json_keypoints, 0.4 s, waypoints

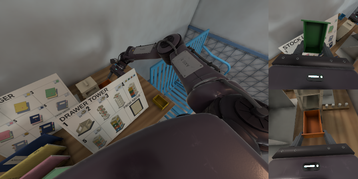R 594 -93 77, -21 74 -63, 96 27 -1, 67. L 481 444 328, 67 -42 -61, -52 -85 0, 57. Base. Camera 119 -32 651, 49 -27 -83, -47 -88 0
{"right": {"points": [619.9, -182.6, 153.0, 552.6, -104.8, 77.4, 636.3, -81.5, 76.8]}, "left": {"points": [400.7, 493.7, 401.3, 461.0, 410.9, 327.8, 501.6, 476.8, 327.6]}, "base": [0.0, 0.0, 0.000]}

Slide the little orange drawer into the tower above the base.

{"right": {"points": [617.6, -173.2, 152.8, 554.7, -94.3, 77.3, 629.1, -73.4, 76.5]}, "left": {"points": [400.4, 493.6, 401.6, 463.2, 414.9, 328.0, 498.8, 472.7, 327.9]}, "base": [-0.2, -0.2, 0.000]}
